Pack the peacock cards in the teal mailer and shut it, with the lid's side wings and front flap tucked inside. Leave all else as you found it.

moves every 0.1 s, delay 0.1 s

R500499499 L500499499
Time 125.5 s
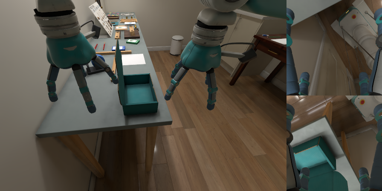C544 R533554313499600499411499455126t500427623i572500623m500572623r428500623e605507309 L465549307499600499590501545126t500573623i573500623m500427623r427500623e420458264 E473543

B497500497
B488500488
L501498498 B476501474
R504497495 L504496496 B465501462
B455500453
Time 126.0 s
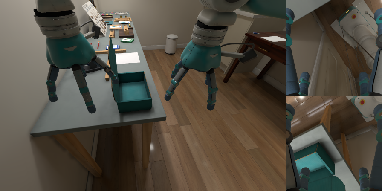C544 R533555312500600499411499455126t500427623i572500623m500572623r428500623e603507311 L465549306500600499590501545126t500573623i573500623m500427623r427500623e419458264 E473543

B447499442
R500499500 B441499430
L501499499 B438499422
B437499415
L501499499 B439498413
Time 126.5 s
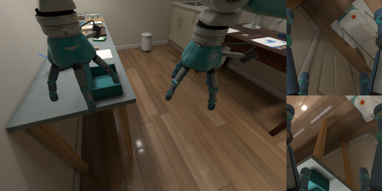C544 R533554313499600499411499455126t500427623i572500623m500572623r428500623e602507314 L465549307499600499589501545126t500573623i573500623m500427623r427500623e417459266 E473543

R500499501 B442498413
B449497419
B458496426
B467495436
R498500502 B478495449
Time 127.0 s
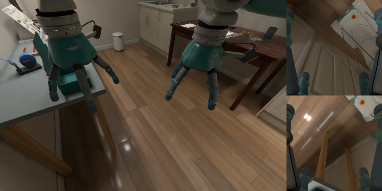C544 R533554313499600500411499455126t500427623i572500623m500572623r428500623e605507309 L465549307499600500590501545126t500573623i573500623m500427623r427500623e420459265 E473543

L498500501 B491495462
B502494474
L498500502 B511494483
B520494485
R498499500 B528493487
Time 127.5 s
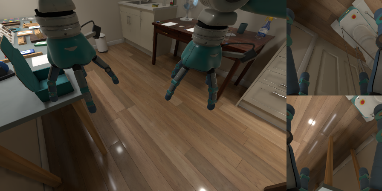C544 R533554313499600500411499455126t500427623i572500623m500572623r428500623e604507309 L465549307499600500590501545126t500573623i573500623m500427623r427500623e420459262 E473543

B536493488
L499500502 B543493483
B549493476
R501499500 B555492470
L501499501 B560491467
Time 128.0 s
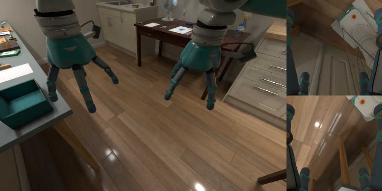C544 R533554313499600500411499455126t500427623i572500623m500572623r428500623e605507308 L465549307499600500590501545126t500573623i573500623m500427623r427500623e420459260 E473543

B564491464
B567490461
B570489459
B571488459
B571488459
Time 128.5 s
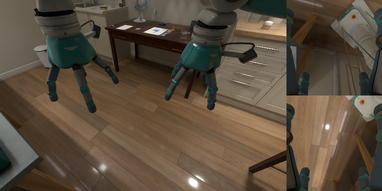C544 R533554313499600500411499455126t500427623i572500623m500572623r428500623e605507308 L465549307499600500590501545126t500573623i573500623m500427623r427500623e421459259 E473543

B571486461
R501499500 B570485463
B567485465
R501499500 B564484468
B558484474
